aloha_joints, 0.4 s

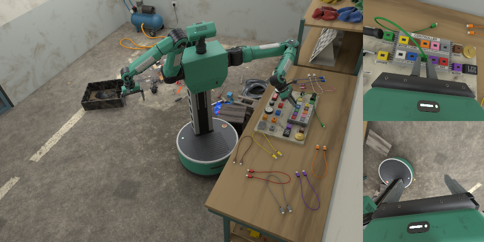R joints 153 -10 102 123 33 64 89, 261 -538 288, 0 0 -100, 0 -100 0, 110. L joints 100 80 -104 127 49 -88 95, 520 478 111, 45 45 -77, 71 -71 0, 15. Torso joints 551. Base. Camera 1817 -521 1471, -72 12 -68, 28 95 -12
[1.747, 1.397, -1.817, 2.225, 0.855, -1.535, 1.653, 0.13, 2.662, -0.180, 1.786, 2.153, 0.567, 1.124, 1.545, 1.00, 0.551, 0.000, 0.000, 0.000]

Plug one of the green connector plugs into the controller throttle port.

[1.716, 1.389, -1.826, 2.187, 0.830, -1.495, 1.651, 0.07, 2.662, -0.180, 1.786, 2.153, 0.567, 1.124, 1.544, 1.00, 0.551, 0.000, 0.000, 0.000]
